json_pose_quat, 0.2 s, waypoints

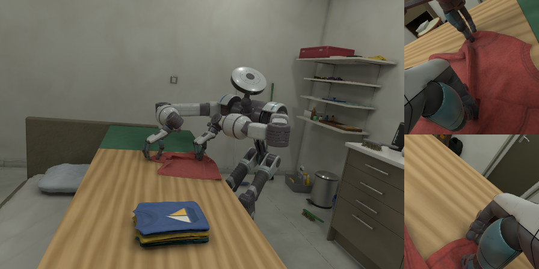R 802 -179 22, 1 0 -100, 90 -43 1, 29, tips 21 33 154, 30 82 155, 6 82 155. L 551 -39 24, -4 1 -100, -98 20 4, 0, tips 17 -61 148, 30 -56 152, 5 -65 155. Base. Camera 1806 1047 551, -74 -64 -22, -67 73 11
{"right": {"position": [0.802, -0.179, 0.022], "rotation": [0.002, 0.847, 0.532, 0.002], "gripper": 0.029, "thumb": [0.021, 0.033, 0.154], "index": [0.030, 0.082, 0.155], "middle": [0.006, 0.082, 0.155]}, "left": {"position": [0.551, -0.039, 0.024], "rotation": [0.011, 0.633, -0.774, -0.017], "gripper": 0.000, "thumb": [0.017, -0.061, 0.148], "index": [0.030, -0.056, 0.152], "middle": [0.005, -0.065, 0.155]}, "base": [0.000, 0.000, 0.000]}

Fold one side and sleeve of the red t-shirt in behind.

{"right": {"position": [0.799, -0.178, 0.019], "rotation": [0.004, 0.847, 0.532, 0.002], "gripper": 0.020, "thumb": [0.021, 0.038, 0.154], "index": [0.030, 0.076, 0.155], "middle": [0.006, 0.076, 0.155]}, "left": {"position": [0.551, -0.039, 0.023], "rotation": [0.012, 0.634, -0.773, -0.017], "thumb": [0.025, -0.081, 0.139], "index": [0.029, -0.040, 0.144], "middle": [0.007, -0.051, 0.148]}}
